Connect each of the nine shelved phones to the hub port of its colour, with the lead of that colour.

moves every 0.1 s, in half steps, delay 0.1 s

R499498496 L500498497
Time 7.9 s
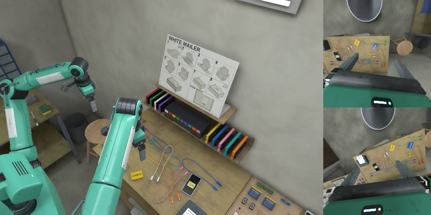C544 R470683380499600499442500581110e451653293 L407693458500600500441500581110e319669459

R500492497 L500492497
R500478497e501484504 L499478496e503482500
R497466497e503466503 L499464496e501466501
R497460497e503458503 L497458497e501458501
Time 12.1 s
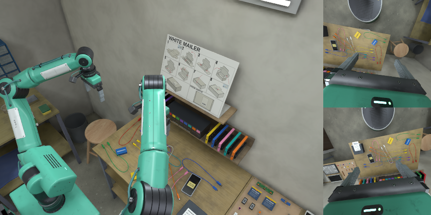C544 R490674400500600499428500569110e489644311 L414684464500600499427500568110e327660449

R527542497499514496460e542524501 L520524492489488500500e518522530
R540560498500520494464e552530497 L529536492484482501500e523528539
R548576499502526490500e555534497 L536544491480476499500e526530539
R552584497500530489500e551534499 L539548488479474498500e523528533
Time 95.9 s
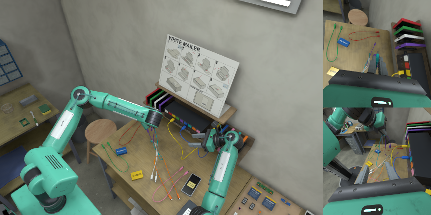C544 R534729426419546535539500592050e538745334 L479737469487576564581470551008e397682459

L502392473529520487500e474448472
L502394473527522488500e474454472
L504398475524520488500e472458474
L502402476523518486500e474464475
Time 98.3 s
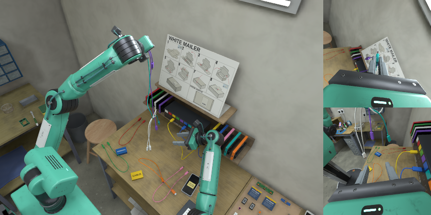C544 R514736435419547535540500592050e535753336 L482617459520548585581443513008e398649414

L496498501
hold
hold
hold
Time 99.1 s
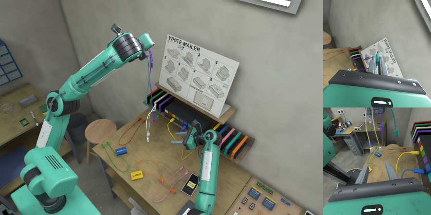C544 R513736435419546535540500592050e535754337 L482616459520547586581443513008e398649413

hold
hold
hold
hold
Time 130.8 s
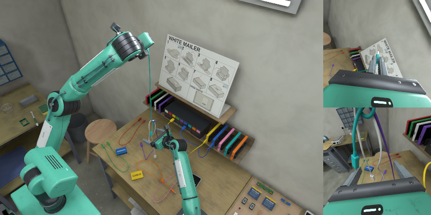C544 R479754457432537563568500573087e530770337 L481615459520547586581443512008e399650412

R490500504501500499460
R496498501500500500460
R497498500500500500460
R499498499500500500471
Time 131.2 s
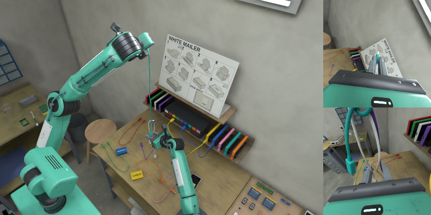C544 R478754458433537564569500573018e529770339 L481615459520547586581443512008e399650412

hold
hold
hold
hold
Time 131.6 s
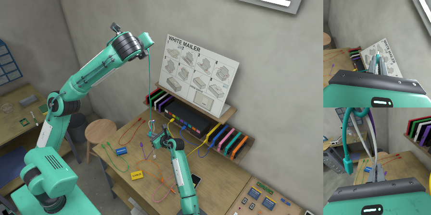C544 R478754458433537564569500573003e529770339 L481615459520547586581443512008e399650412

hold
R496506498499500499500
R494516497497500497500
R493532493495500494500
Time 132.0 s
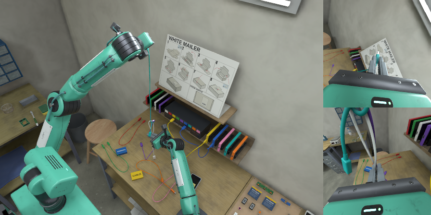C544 R477755458433538564569500573003e529770339 L481615459520547586581443512008e399650412

R493546490493500493500
R490558487492500491500
R489568486490500490500
R489572486489500488500
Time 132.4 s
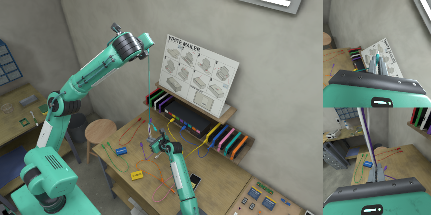C544 R476765456435545562569500572003e529772337 L482615459520547586582444512008e399650412

R489578486488500487500
R489580486488500487500
R489582486486498488500
R488570487490498490500
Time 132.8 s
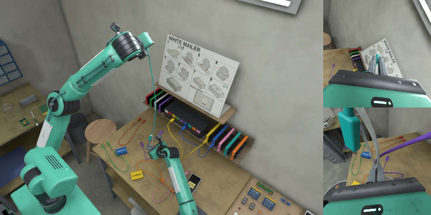C544 R475782453439555558569500573003e529774334 L481615459520547586581443512008e399650412

R489570486489500488500
R491576484489500488500
R489582483489500488500
R488586484486500488500
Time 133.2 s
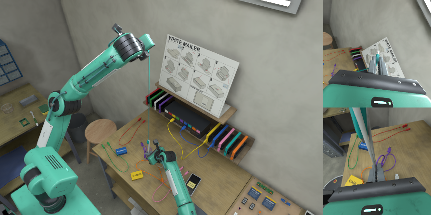C544 R473793450444562554569499573003e529776333 L482617459519549585583445513008e400650413

R488590484486500488500
R488586484488500490500
R488580487
R489570488490500495500
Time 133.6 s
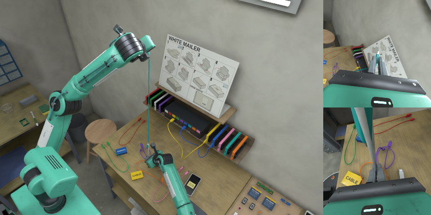C544 R472801448448568552569498572003e528777332 L482620459519553583583446515009e400651414

hold
hold
hold
hold
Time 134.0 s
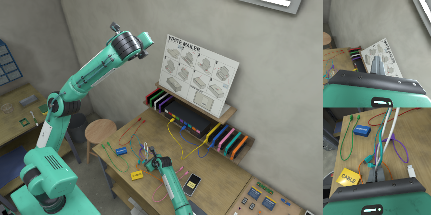C544 R471810447449571549569500572003e527780332 L481614459520547586581443512000e400650412

hold
hold
R499498499 L496498498
hold
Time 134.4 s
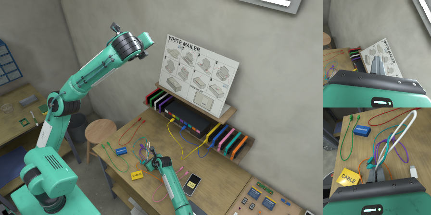C544 R471810447449571549569500572003e527780332 L481615459520547586581443512000e399650412

hold
hold
hold
hold
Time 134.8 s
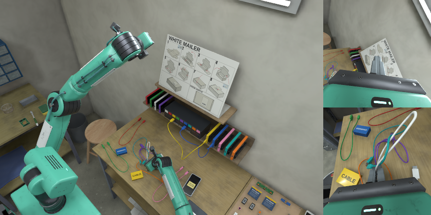C544 R472810447449571549569500572003e527780332 L481615459520547586581443512000e399650412

hold
hold
hold
hold
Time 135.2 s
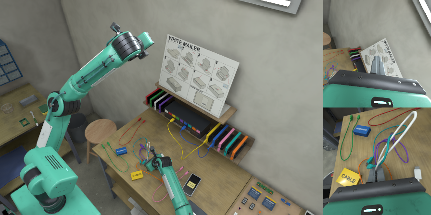C544 R472810447449571549569500572003e527780332 L481615459520547586581443512000e399650412

hold
hold
hold
hold
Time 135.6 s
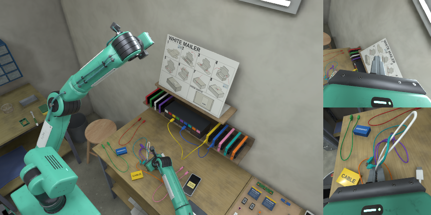C544 R472810447449571549569500572003e527780332 L481615459520547586581443512000e399650412

hold
hold
hold
hold
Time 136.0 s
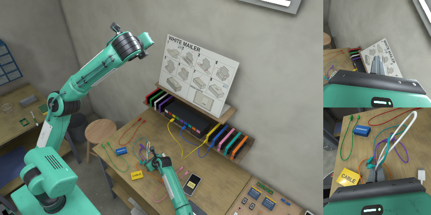C544 R472810447449571549569500572003e527780332 L481615459520547586581443512000e399650412

hold
hold
hold
hold
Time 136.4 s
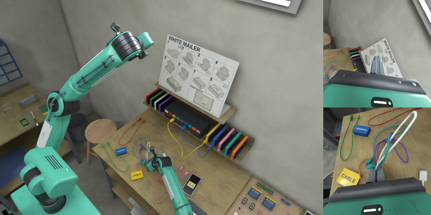C544 R472810447449571549569500572003e527780332 L481615459520547586581443512000e399650412

hold
hold
hold
hold
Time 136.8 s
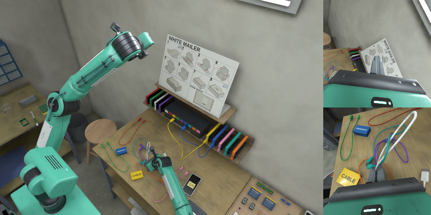C544 R472810447449571549569500572003e527780332 L481615459520547586581443512000e399650412

hold
hold
hold
hold
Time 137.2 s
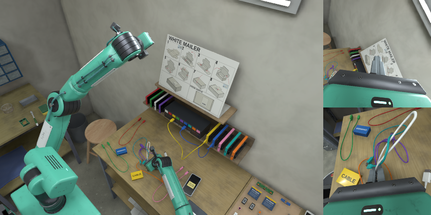C544 R472810447449571549569500572003e527780332 L481615459520547586581443512000e399650412

hold
hold
hold
hold
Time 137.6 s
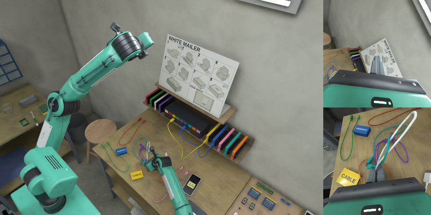C544 R472810447449571549569500572003e527780332 L481615459520547586581443512000e399650412

R499500499497500497500
R500502497493502493500
R502504496489504488500
R503506494482504484500
R506508492478504480500
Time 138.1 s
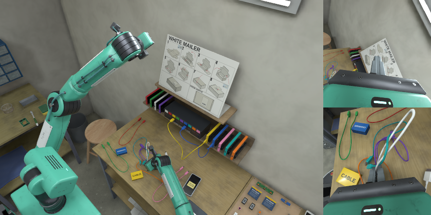C544 R472811447453575546570500571003e528778334 L481615459520547586581443512000e399650412

R506508489475506477500
R507508487475506477500
R510506485477506475500
R515504478479506478500
